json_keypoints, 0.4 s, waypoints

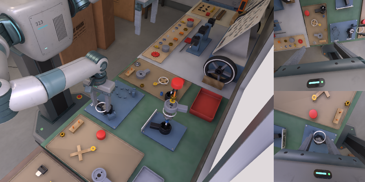R 508 -108 895, 0 -1 -100, -99 -16 0, 58. L 499 257 1134, 0 0 -100, 0 -100 0, 128. Base. Camera 941 -518 1642, -35 58 -74, 83 56 4
{"right": {"points": [508.0, -107.2, 1015.2, 546.5, -102.0, 895.2, 469.6, -114.6, 895.3]}, "left": {"points": [498.8, 256.9, 1253.8, 498.6, 182.9, 1133.9, 498.5, 330.9, 1133.8]}, "base": [0.0, 0.0, 0.000]}

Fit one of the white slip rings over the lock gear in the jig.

{"right": {"points": [499.2, -67.0, 985.3, 536.2, -61.1, 865.3, 462.4, -73.2, 865.3]}, "left": {"points": [498.8, 257.1, 1253.8, 498.6, 183.0, 1133.9, 498.5, 331.0, 1133.7]}}
